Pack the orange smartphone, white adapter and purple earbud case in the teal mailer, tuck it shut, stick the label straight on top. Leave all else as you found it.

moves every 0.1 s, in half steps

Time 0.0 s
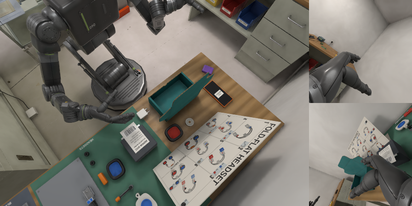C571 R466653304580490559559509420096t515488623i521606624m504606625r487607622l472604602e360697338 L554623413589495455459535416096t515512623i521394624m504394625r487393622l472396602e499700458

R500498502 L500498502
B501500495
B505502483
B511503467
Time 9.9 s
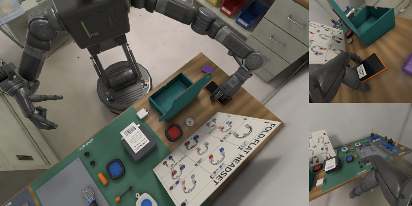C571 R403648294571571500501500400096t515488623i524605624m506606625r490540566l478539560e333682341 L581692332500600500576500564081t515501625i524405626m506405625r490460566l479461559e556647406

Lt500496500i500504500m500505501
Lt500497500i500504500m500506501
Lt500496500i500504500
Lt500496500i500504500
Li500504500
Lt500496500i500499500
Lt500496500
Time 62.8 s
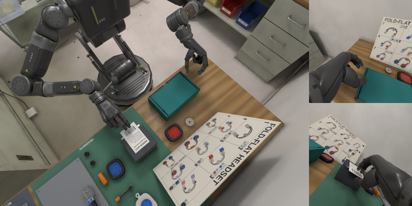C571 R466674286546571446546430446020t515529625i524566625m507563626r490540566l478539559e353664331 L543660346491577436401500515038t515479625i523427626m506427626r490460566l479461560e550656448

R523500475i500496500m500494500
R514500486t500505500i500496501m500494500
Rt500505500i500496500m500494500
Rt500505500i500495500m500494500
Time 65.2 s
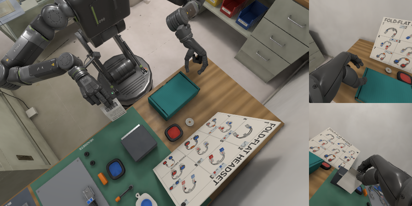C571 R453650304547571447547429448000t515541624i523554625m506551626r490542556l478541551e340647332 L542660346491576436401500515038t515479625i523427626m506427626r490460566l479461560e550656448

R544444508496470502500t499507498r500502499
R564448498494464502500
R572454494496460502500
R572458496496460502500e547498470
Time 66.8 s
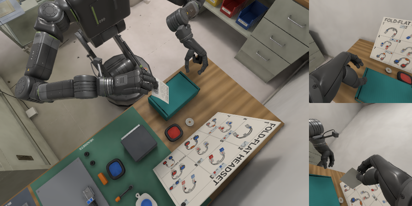C571 R498629313574567507566426512000t515541624i523554625m506552626r490543556l478542551e376645317 L542660346491577436401500515038t515479625i523427626m506427626r490460566l479461560e550656448

R547510524502462494500
R549520524504462494500
R547534522504462494500
R547548522506462494500t498507497m500495498e585536517
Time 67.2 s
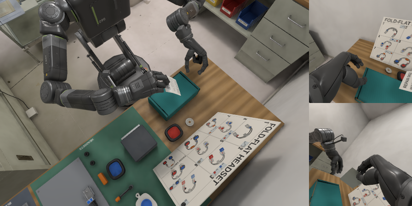C571 R508634318571564529558423527000t515541624i523554625m506552626r490543556l478542551e393654318 L543660346491577436401500515038t515479625i523427626m506427626r490460566l479461560e550656448

R545558520506462494500
R543564519506464494500 L498498502
R539562519506466494500
R533554517506472496500
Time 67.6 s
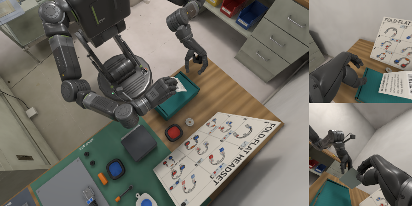C571 R517647322564559550546419536000t515541624i523554625m507552626r490543556l478542551e411660323 L543660346491577436401500515038t515479625i523427626m506427626r490460566l479461560e550655448

R522536511504480496500
R508516506
hold
hold
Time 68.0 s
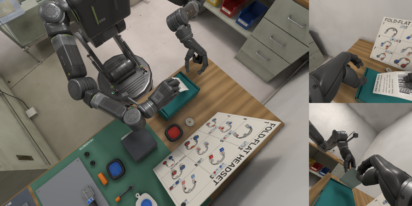C571 R519651324562557555542418538000t515541624i523554625m507552626r490543556l478542551e418660326 L542660346491576436401500515038t515479625i523427626m506427626r490460566l479461560e550655448

hold
hold
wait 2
R496498500
hold
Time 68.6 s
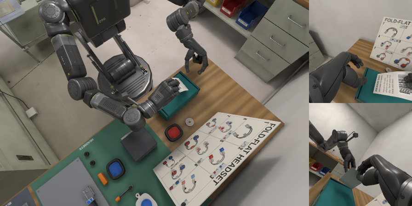C571 R519651323562557554543418538000t515541624i523554625m507552626r490543556l478542551e418660325 L543660346491576436401500515038t515479625i523427626m506427626r490460566l479461560e550655448

hold
hold
R500514506494492496500 L482504487t500496500i500504500m500503500
R502530508490488490500 L463510469t500494500i500506500m500506500
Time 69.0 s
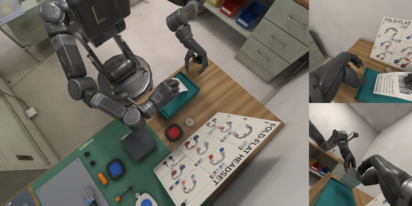C571 R519652324561557554541418540000t515541624i523554625m507552626r490543556l478542551e419660326 L541660346490576436401500515037t515479625i523427626m506427626r490460566l479461560e549656447

R500536504492490492500 L453516460i500506500
R496532498 L453518460t500495500i500506500m500506500
R486530492 L455522464t500495500i500506500m500506500
R480534489 L459526469t500495500i500506500m500506500e481510465
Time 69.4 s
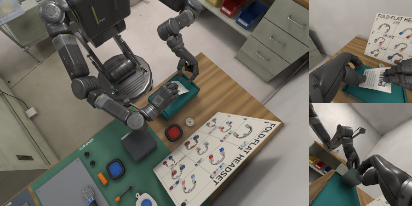C571 R518660323561557555537418544000t515541624i523554625m507552626r490543556l478542551e421662327 L532664337490576436401500515022t515472625i524435626m506435626r490460566l479461560e544659437

R477538485 L465528473t500495500i500506500m500506500
R479538485 L471526475t500495500i500506500m500506500
R484536489m499494497e498502500 L481524485t500495500m500505500
R488534490 L492520496t500499499i500502499m500501499
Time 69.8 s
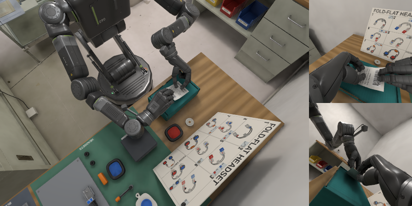C571 R514668320561557555537418544000t515541624i523554625m507551626r490543556l478542551e419664328 L526670332491577436401500515009t515466625i524442626m506442626r490460566l479461560e541661432

R492522496 L498520502t500493498i500504498m500504498r500500499l500500499
L500520504t499498500i500501500m500501500r500499500l500499500
L500514504t500496499i500502500m500502500
Ri500498500 Lt501492497i499504499m500504499r500499498l500500498
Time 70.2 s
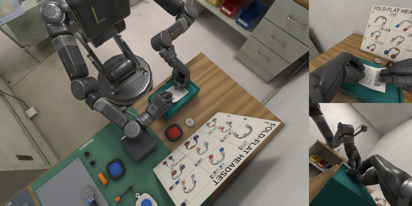C571 R513671319561557555537418544000t514541624i523553624m506551626r490543556l478542551e419664328 L526673332491576436401500515003t515462624i524444625m506445624r490459566l479461559e541663433

L500506502t500501500i500499500m500499501r500501500l500501500
Lm500498501r500501500
Lm500497502l500500501
Lt500502501
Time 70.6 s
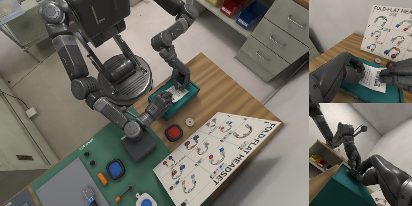C571 R513671319561557555537418544000t514541624i523553625m506551626r490543556l478542551e419664328 L526674332491576436401500515003t515462624i524444625m506446624r490460566l479461559e541663433

Lm500496503
R500496502t499503499i500499500m500497499
R500494504t499500500i500499500m500499500 L498506502
R502492504t500499500i500501500m500501500 Lm500495503
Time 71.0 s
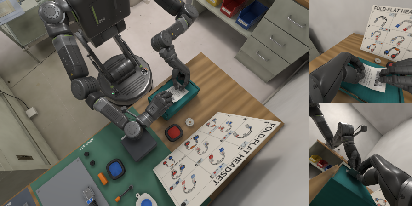C571 R513670319561557555537418545000t514540624i523553625m506552626r490543556l478542551e419664328 L526673332491576436401500515004t515463624i524444625m506446624r490460566l479461559e541663433

R502492504t500498500i500502500m500502500
R500492504t500498500i500503500m500503500 Lm500494503
R498492502t500497500i500504500m500503500 L500508500
R494492498t500490500i500509500m500511499r500498504l500499503
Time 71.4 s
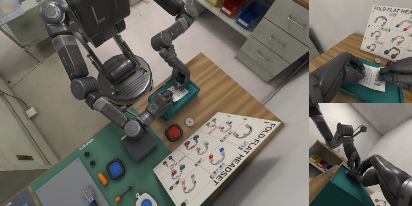C571 R514669320561557555537418544002t514538624i523556625m506554626r490543556l478542551e419664328 L526673332491576436401500515004t515463624i524444625m506445624r490460566l479461559e541663433

R488492492t501482500i500513500m500515499r500499503 Lm500493503
R475490481t501479499i500513500m500515499r500498507l501498506
R461486467t501490500m500509500r500499504l500499503 Lm500493504
R447480458t500499500r500500504 Lm500492504
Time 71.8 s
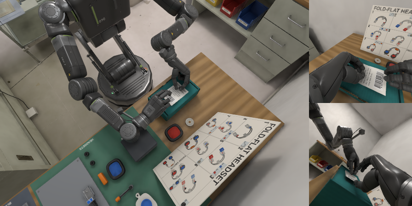C571 R509668316561557555537418544037t515519624i523570625m506570625r490541562l479539556e417663326 L526673332491576436401500515004t515463624i524444625m506445624r490460566l479461559e541663433

R436474454502504502500r500500502l500500502
R435470462506508506500r500500502e439498480 L498502500
R441474482512514508500r500500502e421512487 L496490498m501491504
R448474498516520511500r500500502l500500502e410524493 L481486485m501491504
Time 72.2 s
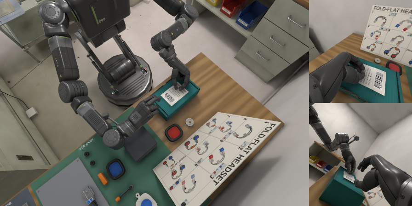C571 R496663308562557554542418539034t515522624i523571625m506571625r490541564l478539558e404663323 L526673332491576436401500515006t515463624i524444625m506441626r490460566l479461559e541663432

R448470506518522513500r500499501 L461490465m501495503
R440466508520526513500r500499501 L455500466m500504498
R434462506522528513500l501500501 L473510481m499507497e483502477
R434462508520528513500 L492516498e496502496
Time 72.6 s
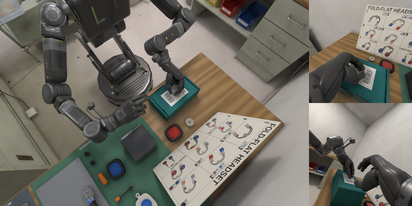C571 R484657308566556550555419518034t515522624i523571625m506571625r490540566l478539559e383667323 L519673325491577436401500515006t515463624i524444625m507440627r490460566l479461559e536662425

R440462510516524511500
R456472510512516508500 Lm500504499
R478486505
L498504500m499504499
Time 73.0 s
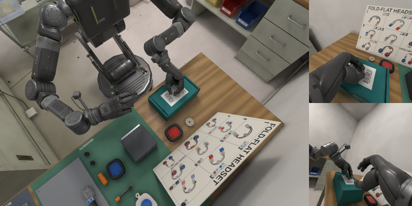C571 R475651309569556547562421504034t515522624i523571625m506571625r490540566l479539560e368665325 L519673326491576436401501514006t515463624i524444625m507442626r490460566l479461559e536662425

L496492498m499504499
L477486485
L451488462
L447500458m500499500
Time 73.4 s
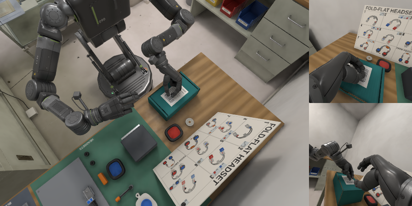C571 R476651309568556547561421504034t515522624i523571625m506571625r490540566l479539560e368665325 L515672321490577436401500515004t515463624i524444625m506446625r490460566l479461559e533661420

L469514477
L494516496m500498501
Le502500502
hold
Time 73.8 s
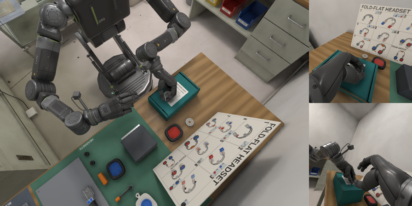C571 R475651309568556547561421504034t515522624i523571625m506571625r490540566l479539560e368665325 L511673318491576436401500515004t515463624i524444625m506445624r490460566l479461559e530662416

hold
Lm500497502
hold
Lm500496502
R502498504
hold
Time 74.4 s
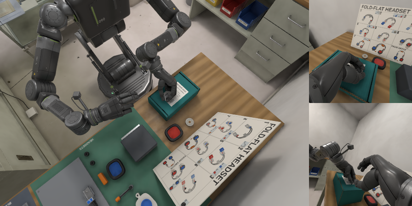C571 R475651309568556547561421504034t515522624i523571625m506571625r490540566l479539560e368665325 L511673318491576436401500515004t515463624i524444625m506445624r490460566l479461559e530662416

Lm500495503
hold
hold
L502482504t500506500i500494500m500487503
L506458508t500512500i500488500m500480502
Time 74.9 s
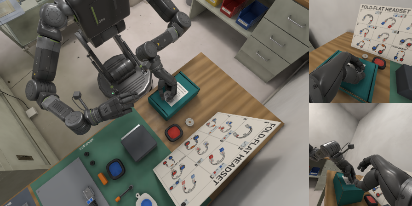C571 R476651309568556547561421504034t515522624i523571625m506571625r490540566l479539560e368665325 L511672318491577436401500515011t515465624i524441625m506438627r490460566l479461559e530661416

L519442527t500514500i500486500m500481500
L534444553m500493498e539478533
R500496504 L551456578498502500500m500501499e554486560
L561468592498504500500e559496580
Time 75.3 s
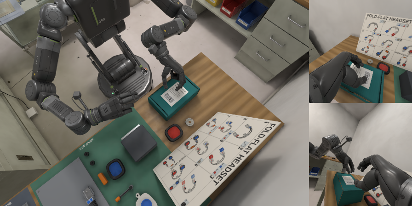C571 R476651309568555547561421504034t515522624i523571625m506571625r490540566l479539560e368665325 L518662329490576436401500515034t515477624i524429625m506427625r490460566l479461559e537657422

L563476598e555502592
L561472598500504500500e551496596
L557470598500506500500e546492602
L557472600e542492609
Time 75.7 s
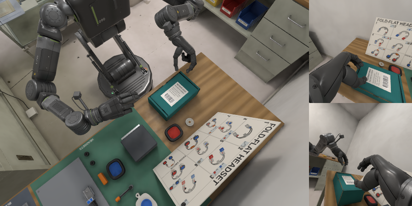C571 R476651309568556547561421504034t515522624i523571625m506571625r490540566l479539560e368665325 L531656349488576436402500519034t515478624i524429625m506428625r490460566l479461559e548657442

L559472598498504502500e534488613
L559474596498504502500e526484615
L549478580e515482600
L538482563500502500500
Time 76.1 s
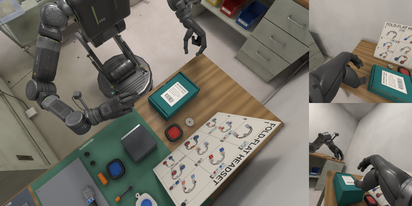C571 R476651309568556547561421504034t515522624i523571625m506571625r490540566l479539560e368665325 L542652367486575435402500521034t515478624i524429625m506429625r490460566l479461559e553654465

L519490533500502500500
L506496512
hold
hold
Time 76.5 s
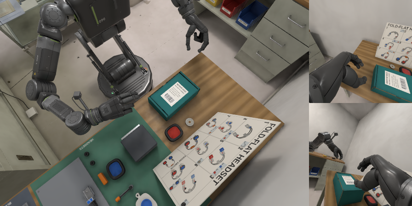C571 R476651309568556547561421504034t515522624i523571625m506571625r490540566l479539560e368665325 L543651370486575435402500522034t515478624i524429625m506429625r490460566l479461559e553652471

hold
hold
hold
hold
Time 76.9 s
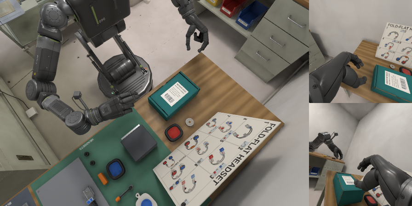C571 R476651309568556547561421504034t515522624i523571625m506571625r490540566l479539560e368665325 L543651370486575435402500521034t515478624i524429625m506429625r490460566l479461559e553652471

hold
hold
hold
hold
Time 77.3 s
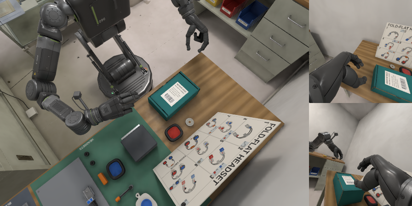C571 R476651309568556547561421504034t515522624i523571625m506571625r490540566l479539560e368665325 L543651370486575435402500521034t515478624i524429625m506429625r490460566l479461559e553652471

done
